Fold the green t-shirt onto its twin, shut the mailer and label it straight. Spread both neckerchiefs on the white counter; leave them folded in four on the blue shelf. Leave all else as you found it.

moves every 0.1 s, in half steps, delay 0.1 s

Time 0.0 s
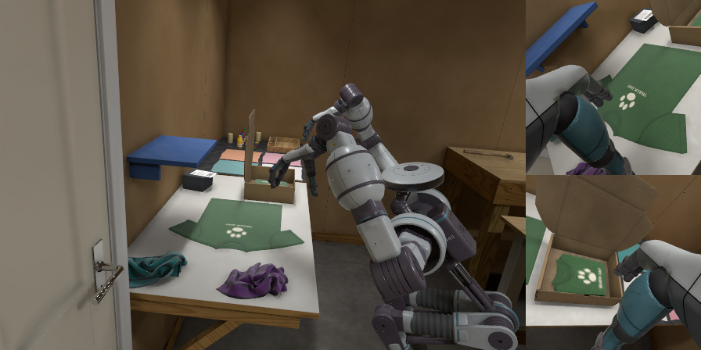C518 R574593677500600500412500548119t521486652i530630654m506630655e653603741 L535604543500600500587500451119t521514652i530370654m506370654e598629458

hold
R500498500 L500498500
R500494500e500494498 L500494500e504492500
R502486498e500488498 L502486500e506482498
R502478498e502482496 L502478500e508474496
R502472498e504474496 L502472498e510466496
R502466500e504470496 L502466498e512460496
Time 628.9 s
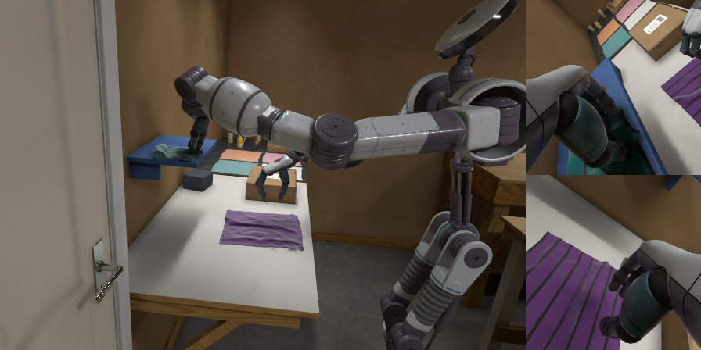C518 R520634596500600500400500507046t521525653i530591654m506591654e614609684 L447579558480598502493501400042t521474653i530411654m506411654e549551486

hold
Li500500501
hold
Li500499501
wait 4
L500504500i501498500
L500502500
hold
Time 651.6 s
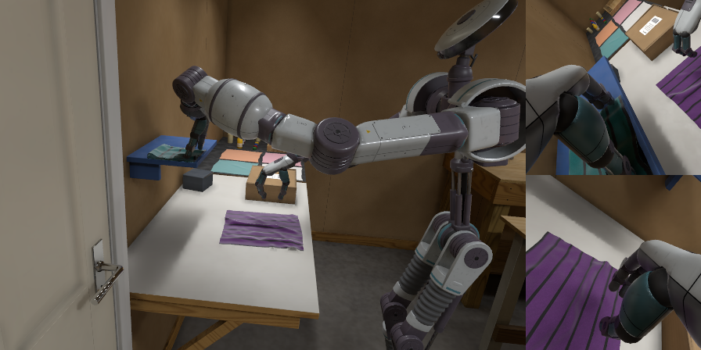C518 R520634596500600500400500507046t521525653i530591654m506591654e614610684 L447578551480598503491501400110t521509653i530379656m506376655e550553482

L514460501500494500500t500502500i500495499m500497500
L518468501502490498500i500497499
L526476500504486498500
L532478498504484498500
L540480497504484498500
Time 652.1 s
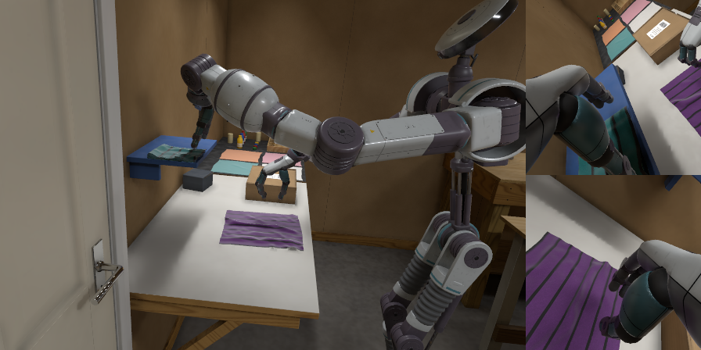C518 R520634596500600500400500507046t521525653i530591654m506591654e614609684 L453569551480598502499502400115t521510653i530375655m506373655e551552478

L546484499504486496500
L542492501502490496500e515512461
L530496500502492498500
L516500501
hold
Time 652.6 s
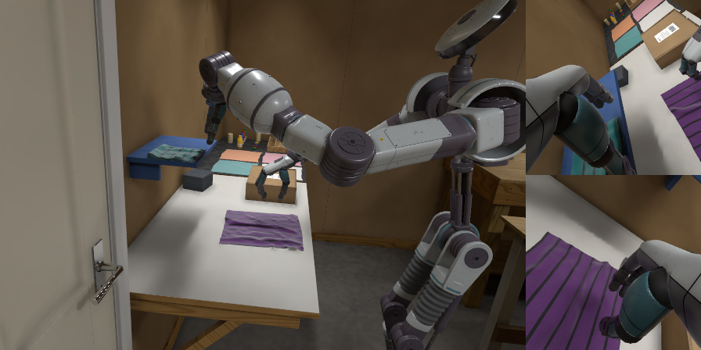C518 R520634596500600500400500507046t521525653i530591654m506591654e614609684 L462565551482598502510504401116t521510653i530375655m506373655e555556467

hold
hold
L500500500
hold
Rt500504500i500498500m500497500 L504502500500498500500t500496501i500500499m500503500
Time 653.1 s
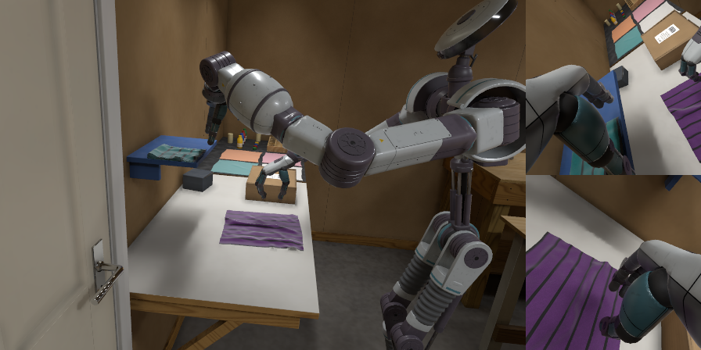C518 R520634596500600500400500507046t521525653i530591654m506591654e614609684 L463565551482598502509504401116t521510653i530375655m506373655e555556466

R502502502t500506500i500495500m500495500 L508504499500494498500t500492501i500503500m500506500
R502504504i500491500m500495500 L514506497502492498500t500490500i500506499m500509500
R502504506t500504500i500497500m500495500 L520504499502490498500t500490499i500504498m500511500
R505502508t500503500i500497500m500495500 L524506498502488498500t500492499m500511500
R505502508500500502500t500503500i500497500 L528508498502486498500t500491500i500504499m500511500
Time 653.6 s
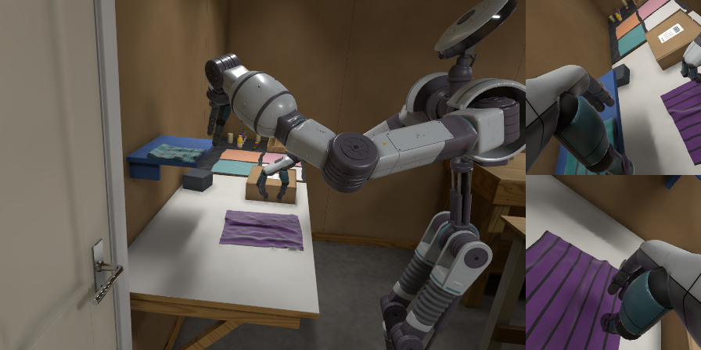C518 R520635597500600500400500507033t522531653i530585654m506584654e614609684 L466566551483599502516504401093t522498653i529384655m506385655e557558463

R505504510t500499500i500501500m501500500 L534514497504482498500t500490500i500507500m500511500
R505506510t500505499i500498500m500498500 L536516497504480498500t500489500i500509500m500511500
R505506510t499500500i500500501m500499500 L540518497504480496500t500490500i500510500m500511500
R505508512500500502500t500501500i501500500 L542524497504478496500t500490500i500511500m500510500
R507510514t500508499i500495499m500497499 L544528499504474496500t500491500i500511500m500510500
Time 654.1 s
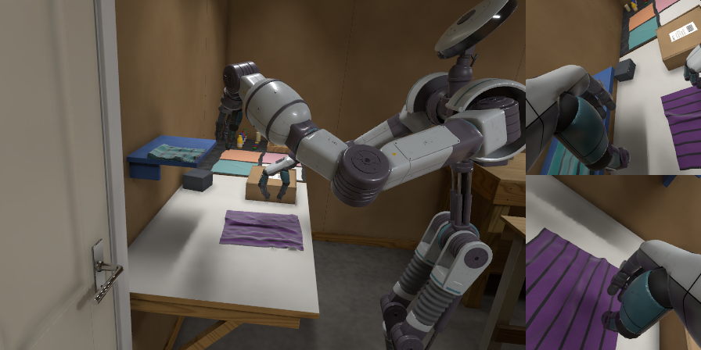C518 R521636599499600500400499507027t521534653i530583655m506581654e617609686 L476570550486599502533506406063t521483653i529396655m506402655e562563455

R507510512t500499500i500499500m499500500 L546530499506474494500t500491500i500511500m500511500
R507510510t500503499i500496499m500499499 L546530499506474496500t500491500i500511500m500511500e529518464
R505512510t500497501i500501501m500502501 L544534499504472496500t500491500i500511500m500505500
R505512512 L542540499502472496500t500492500m500504500
R507514512t500498501 L542548501502472496500t500495499i500504499m500504499
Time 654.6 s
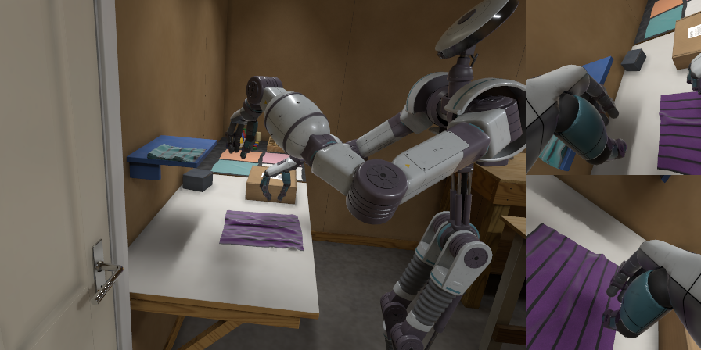C518 R523638602498600500400498507024t521536653i530580654m506581654e621609689 L488578550489599502555508417033t521469653i529414655m506416655e570569445

R505512512500500502500 L540552501502472496500t500501500i501501500m500502500
R505512510 L540552503502472496500t500499500i501503500
R505514510 L540558503500474496500t500494499i500504500m500502500
R505514510 L538562503500474496500t500499500i500501500m500499500
R505514510 L536564503502472498500t500499500i500501500m500501500
